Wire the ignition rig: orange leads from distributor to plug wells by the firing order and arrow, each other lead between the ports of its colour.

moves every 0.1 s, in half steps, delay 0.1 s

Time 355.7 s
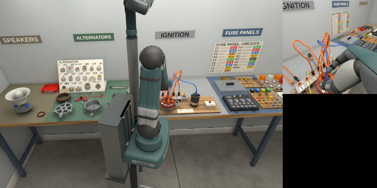C535 R532681530466573559587501548012t515528624i515566625m506544574e511578427

B436502467
B439502469
B442502471
B445502474
B449501476
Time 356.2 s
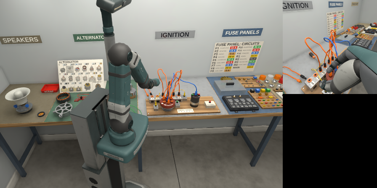C535 R513681535474573563593501537012t515528624i515566625m506544574e478578436

B453501478
B457501479
B462501481
R500500500 B467501484
B471501487
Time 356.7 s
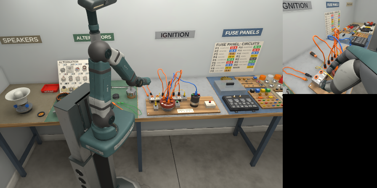C535 R500681540480573565596501529012t515528624i515566625m506544574e456578445

B476500490
B481500493
B487500494
B492500495
hold
